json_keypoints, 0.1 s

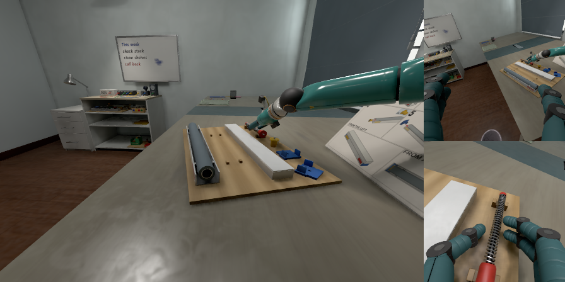R 685 -515 42, 80 -18 -57, -5 -97 24, 25, tips 0 -22 145, 12 21 146, -12 21 146. L 389 255 453, 69 -68 -27, -73 -64 -25, 126, tips 0 75 145, 12 -74 147, -12 -74 147. Base. Head -28 21. Camera 183 -43 232, 83 -43 -36, -46 -89 0
{"right": {"points": [588.6, -493.7, 110.1, 685.8, -493.3, 36.2, 683.8, -537.2, 47.2], "thumb": [0.0, -21.6, 145.4], "index": [11.5, 20.7, 146.4], "middle": [-11.5, 20.9, 146.2]}, "left": {"points": [306.8, 335.6, 484.6, 336.3, 207.7, 434.6, 442.3, 301.4, 470.9], "thumb": [0.0, 75.1, 145.4], "index": [11.5, -74.1, 146.5], "middle": [-11.5, -74.1, 146.5]}, "base": [0.0, 0.0, 0.000], "head": [-0.480, 0.369]}

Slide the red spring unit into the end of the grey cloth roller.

{"right": {"points": [589.7, -494.4, 105.2, 687.0, -494.0, 31.3, 684.9, -538.3, 42.4], "thumb": [0.0, -22.0, 145.5], "index": [11.5, 21.1, 146.5], "middle": [-11.5, 21.3, 146.3]}, "left": {"points": [306.3, 335.7, 484.8, 335.9, 207.8, 434.8, 441.9, 301.5, 471.1]}, "head": [-0.479, 0.368]}
